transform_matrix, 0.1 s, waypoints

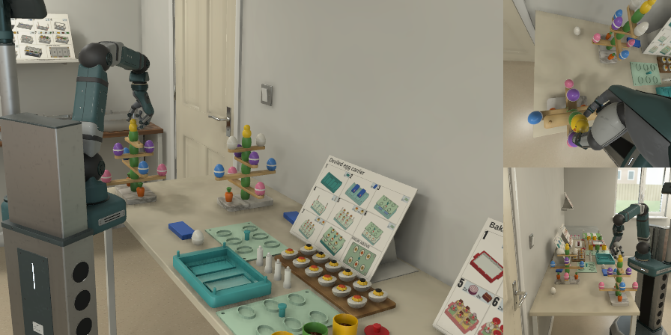R 498 194 304, -14 58 -80, 20 -77 -60, 22, tips 14 21 125, 16 71 125, 7 45 63. Base. Camera -1127 -1309 745, 83 49 -27, 52 -86 3
matrix: 0.970 0.196 -0.145 0.498 0.243 -0.774 0.584 0.194 0.002 -0.602 -0.798 0.304; gripper: 0.022; thumb: 0.014 0.021 0.125; index: 0.016 0.071 0.125; middle: 0.007 0.045 0.063
base: 0.000 0.000 0.000

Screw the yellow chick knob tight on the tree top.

matrix: 0.918 0.349 -0.188 0.498 0.392 -0.722 0.570 0.195 0.064 -0.597 -0.800 0.304; gripper: 0.032; thumb: 0.015 0.013 0.124; index: 0.016 0.080 0.125; middle: 0.007 0.044 0.068
base: 0.001 0.000 0.001
